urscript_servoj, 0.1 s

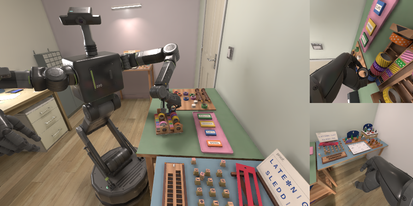R joints 56 112 -45 119 110 -46 35, 379 -414 284, 12 45 -88, 97 -26 0, 21, tips 15 21 125, 15 71 125, 6 43 75, -10 40 66, -21 39 60. L joints 105 28 -126 109 75 -106 111, 400 265 87, -42 43 -80, -71 -70 0, 24, tips 15 -20 124, 15 -72 125, 6 -45 63, -10 -43 56, -22 -42 51. Torso joints 264. Base. Camera 847 -412 547, -59 66 -46, 76 64 -6
servoj([0.9705, 1.9513, -0.7938, 2.0724, 1.9227, -0.8027, 0.6136]) # right
rq_move(199) # right
set_thumb([0.015, 0.021, 0.125]) # right
set_index([0.015, 0.071, 0.125]) # right
set_middle([0.006, 0.043, 0.075]) # right
set_ring([-0.010, 0.040, 0.066]) # right
set_little([-0.021, 0.039, 0.060]) # right
servoj([1.8388, 0.4946, -2.1950, 1.8964, 1.3047, -1.8534, 1.9327]) # left
rq_move(192) # left
set_thumb([0.015, -0.020, 0.124]) # left
set_index([0.015, -0.072, 0.125]) # left
set_middle([0.006, -0.045, 0.063]) # left
set_ring([-0.010, -0.043, 0.056]) # left
set_little([-0.022, -0.042, 0.051]) # left
set_torso([0.264])
set_base([0.000, 0.000, 0.0000])

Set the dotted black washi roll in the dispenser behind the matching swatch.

rq_move(200) # right
set_thumb([0.014, 0.022, 0.125]) # right
set_index([0.016, 0.071, 0.125]) # right
servoj([1.8154, 0.4886, -2.2017, 1.8836, 1.2888, -1.8424, 1.9405]) # left
rq_move(232) # left
set_thumb([0.016, -0.035, 0.121]) # left
set_index([0.017, -0.057, 0.121]) # left
set_base([0.000, 0.000, -0.0002])
